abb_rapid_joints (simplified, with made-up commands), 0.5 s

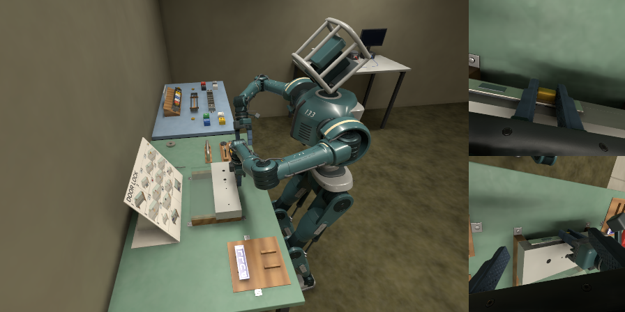R joints 75 68 -79 128 -79 64 -145, 347 -149 183, -1 53 -85, -36 79 49, 110. L joints 83 15 -103 98 80 -76 85, 399 4 63, 1 0 -100, 0 100 0, 24. Torso joints 433. Base. Camera 531 905 887, -10 -80 -59, -99 14 -1
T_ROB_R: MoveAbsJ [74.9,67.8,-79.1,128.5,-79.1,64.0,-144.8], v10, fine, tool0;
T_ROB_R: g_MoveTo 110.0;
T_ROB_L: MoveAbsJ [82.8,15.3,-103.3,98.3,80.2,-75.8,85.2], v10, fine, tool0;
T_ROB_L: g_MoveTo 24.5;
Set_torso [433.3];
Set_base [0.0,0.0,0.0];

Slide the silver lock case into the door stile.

T_ROB_R: MoveAbsJ [74.9,67.8,-79.1,128.4,-79.0,64.0,-144.9], v10, fine, tool0;
T_ROB_L: MoveAbsJ [82.8,15.2,-103.0,97.2,80.1,-75.6,84.2], v20, fine, tool0;
T_ROB_L: g_MoveTo 0.0;
Set_base [-0.1,0.1,0.0];
